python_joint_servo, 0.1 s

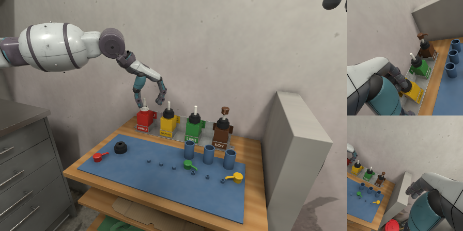R joints 130 70 -52 122 -88 108 -130, 521 -331 510, 0 0 -100, 100 0 0, 119, tips 21 -14 152, 30 130 154, 6 130 155. L joints 115 44 -84 94 79 -59 18, 834 125 188, 1 0 -100, -82 57 -1, 59, tips 22 -18 153, 30 -97 155, 6 -98 155. Torso joints 452. Camera 255 -270 472, 80 40 -44, 46 -89 2
right.servo_j([2.275, 1.218, -0.913, 2.129, -1.533, 1.880, -2.267])
right.gripper.move(0.119)
right.move_thumb(0.021, -0.014, 0.152)
right.move_index(0.030, 0.130, 0.154)
right.move_middle(0.006, 0.130, 0.155)
left.servo_j([2.003, 0.772, -1.467, 1.639, 1.371, -1.036, 0.306])
left.gripper.move(0.059)
left.move_thumb(0.022, -0.018, 0.153)
left.move_index(0.030, -0.097, 0.155)
left.move_middle(0.006, -0.098, 0.155)
torso.move(0.452)

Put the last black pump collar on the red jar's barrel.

right.servo_j([2.275, 1.217, -0.913, 2.128, -1.534, 1.881, -2.267])
left.servo_j([2.000, 0.828, -1.492, 1.763, 1.232, -1.076, 0.573])
